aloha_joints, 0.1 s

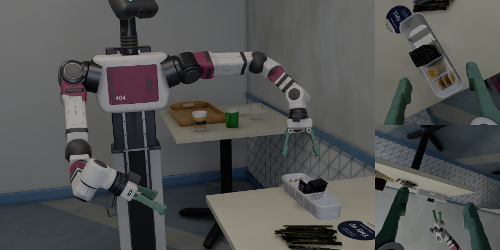R joints 32 2 57 -121 87 -92, 461 29 110, -10 81 -57, -99 -12 0, 100. L joints -38 90 77 -51 40 -61, 310 559 161, 41 -10 -91, -24 -97 0, 100. Torso joints 767. Camera 1621 -69 640, -95 17 -25, 18 98 -4
[-0.665, 1.566, 1.343, -0.886, 0.700, -1.060, 1.00, 0.560, 0.033, 0.987, -2.110, 1.526, -1.605, 1.00, 0.767]

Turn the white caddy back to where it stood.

[-0.611, 1.588, 1.308, -0.917, 0.790, -1.066, 1.00, 0.560, 0.033, 0.987, -2.110, 1.526, -1.605, 1.00, 0.767]
